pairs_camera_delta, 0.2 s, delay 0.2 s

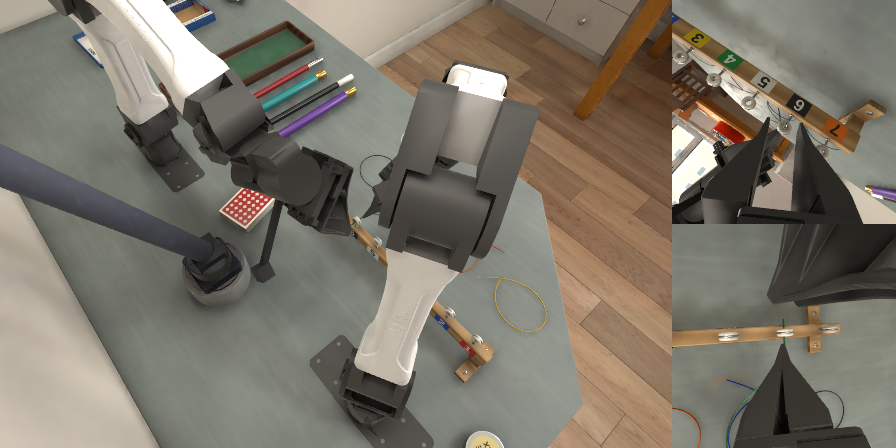R 52 -18 669, -54 46 70, -68 -73 -5, 0. L 5 5 649, 70 21 68, -58 -38 72, 28. Camera 647, 0 -51 -86

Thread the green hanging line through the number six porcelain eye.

R: position x=-5 y=+4 z=-1 rotation rx=+0.1 ry=+0.0 rz=+0.0 | L: position x=+2 y=+0 z=+1 rotation rx=-0.1 ry=+0.1 rz=+0.0
